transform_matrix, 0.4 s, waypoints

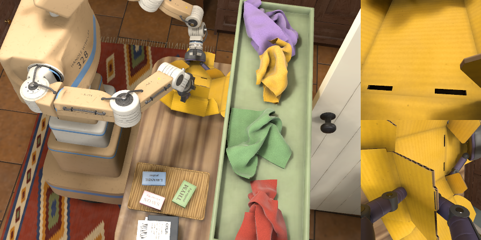R 496 -5 130, 15 45 -88, 25 85 47, 6, tips 0 -27 144, 0 -4 140. L 496 104 1, 7 -89 -46, -100 -8 0, 126, tips 0 103 126, 0 -103 128. Base. Camera 581 -975 1646, -6 48 -88, 99 15 1
right matrix: -0.957 0.246 0.154 0.496 0.289 0.845 0.450 -0.005 -0.019 0.475 -0.880 0.130; gripper: 0.006; thumb: 0.000 -0.027 0.144; index: 0.000 -0.004 0.140
left matrix: 0.037 -0.997 0.070 0.496 -0.454 -0.079 -0.888 0.104 0.890 0.001 -0.455 0.001; gripper: 0.126; thumb: 0.000 0.103 0.126; index: 0.000 -0.103 0.128
base: 0.000 0.000 0.000

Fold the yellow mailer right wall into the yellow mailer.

right matrix: -0.958 0.243 0.155 0.496 0.288 0.840 0.460 -0.016 -0.019 0.486 -0.874 0.133; gripper: 0.000; thumb: 0.000 -0.026 0.145; index: 0.000 -0.005 0.139
left matrix: 0.036 -0.998 0.060 0.495 -0.462 -0.070 -0.884 0.100 0.886 0.004 -0.463 0.001; thumb: 0.000 0.102 0.126; index: 0.000 -0.101 0.129
